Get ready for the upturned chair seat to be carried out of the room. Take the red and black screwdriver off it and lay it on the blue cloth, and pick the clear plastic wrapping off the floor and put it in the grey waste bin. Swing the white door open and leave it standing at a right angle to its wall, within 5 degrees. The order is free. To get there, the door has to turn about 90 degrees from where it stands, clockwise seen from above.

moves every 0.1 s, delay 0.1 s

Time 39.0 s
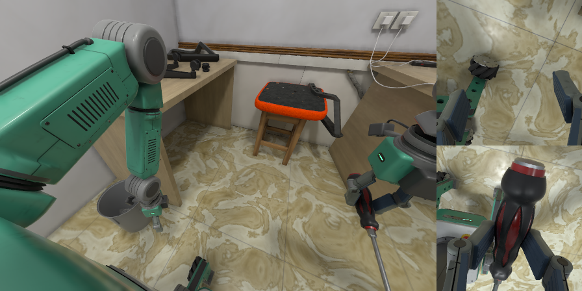C541 R568570283500600500591500458030e631501229 L442650313499600500487500599081e456515333 E523540

hold
hold
hold
hold
L499500501
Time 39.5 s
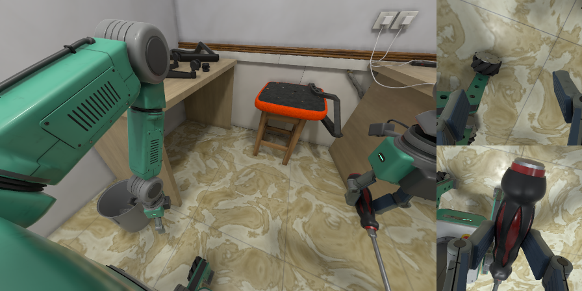C541 R568570283500600500591500458029e631501229 L444650312500600500487500599081e457514333 E523540

hold
L499500500
hold
hold
hold
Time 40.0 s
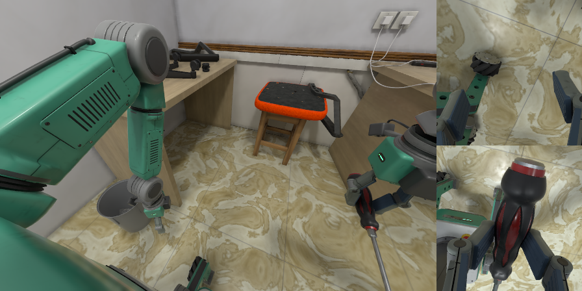C541 R568570283500600500591500458029e631501229 L443650313500600500487500599081e457515333 E523540

B501499497
B503498492
B506496486
B510494481
B513492475
